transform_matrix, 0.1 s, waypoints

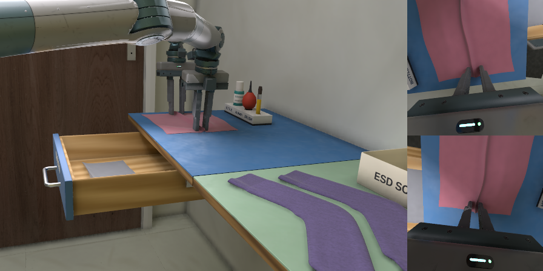R 738 33 835, 0 10 -99, 100 -1 0, 18. L 738 242 835, 0 -10 -99, -100 1 0, 26. Base. Camera 256 -1054 1139, 40 88 -27, 92 -40 6
right matrix: 0.012 1.000 0.005 0.738 0.995 -0.012 0.104 0.033 0.104 0.003 -0.995 0.835; gripper: 0.018
left matrix: -0.010 -1.000 0.001 0.738 -0.995 0.010 -0.103 0.242 0.103 -0.002 -0.995 0.835; gripper: 0.026
base: 0.000 0.000 0.000

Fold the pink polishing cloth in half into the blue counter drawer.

right matrix: 0.013 1.000 -0.001 0.739 0.994 -0.013 0.104 0.034 0.104 -0.003 -0.995 0.831; gripper: 0.009
left matrix: -0.011 -1.000 0.002 0.738 -0.994 0.010 -0.107 0.242 0.107 -0.003 -0.994 0.832; gripper: 0.016
